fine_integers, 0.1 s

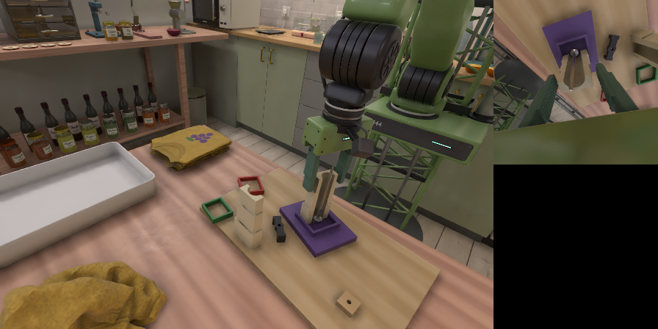R 723 22 126, 0 0 -100, 93 -37 0, 65. Base. Camera 1131 191 437, -61 -57 -56, -71 71 5
72253,2180,12601,25969,17655,-61,6527,0,0,0

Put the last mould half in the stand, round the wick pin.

72706,2034,15723,27520,15116,-48,6926,5,-7,1
